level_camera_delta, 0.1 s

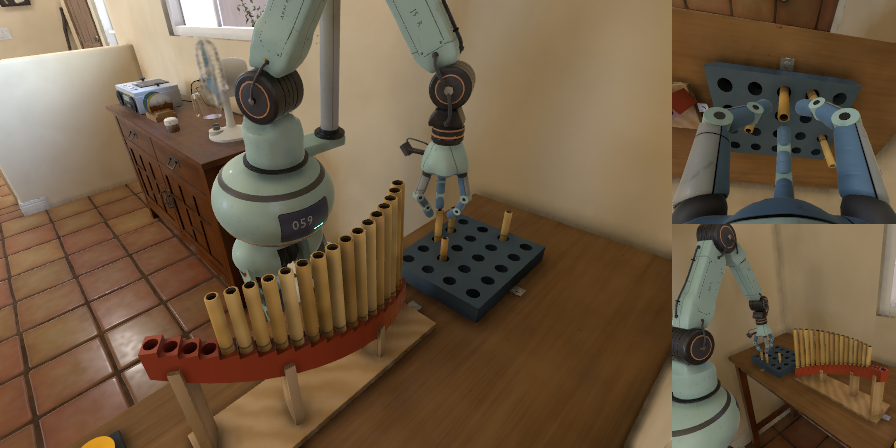R 195 406 697, -1 100 0, 95 1 32, 32, tips 0 -24 146, 21 12 146, -21 12 147. Base. Camera 520, -3 52 85, 100 7 0

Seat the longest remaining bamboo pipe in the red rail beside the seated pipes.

R500512500500500500501t500500500i500500500m500500500
